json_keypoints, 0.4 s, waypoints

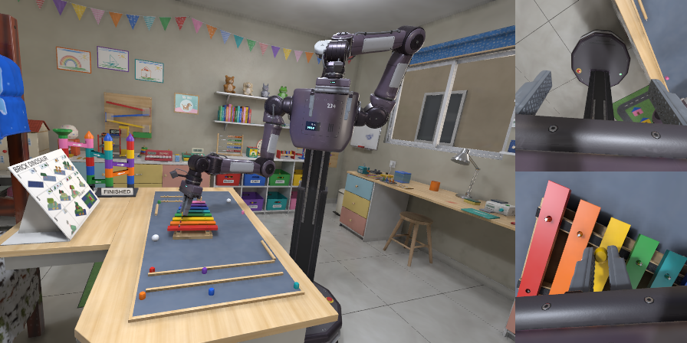R 437 -489 83, 21 -14 -97, -56 -83 0, 14. L 374 26 523, 0 0 -100, 0 -100 0, 110. Base. Camera 1313 32 484, -95 -24 -20, -27 96 10
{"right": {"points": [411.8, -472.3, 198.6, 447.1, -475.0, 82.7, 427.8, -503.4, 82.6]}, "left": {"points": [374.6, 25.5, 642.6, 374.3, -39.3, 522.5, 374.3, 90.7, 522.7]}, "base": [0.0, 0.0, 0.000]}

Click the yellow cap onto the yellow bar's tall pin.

{"right": {"points": [407.8, -481.5, 199.4, 438.6, -491.5, 83.4, 426.8, -507.7, 83.4]}, "left": {"points": [374.9, 26.5, 642.4, 374.7, -38.5, 522.4, 374.7, 91.5, 522.5]}, "base": [-0.2, -0.2, 0.000]}
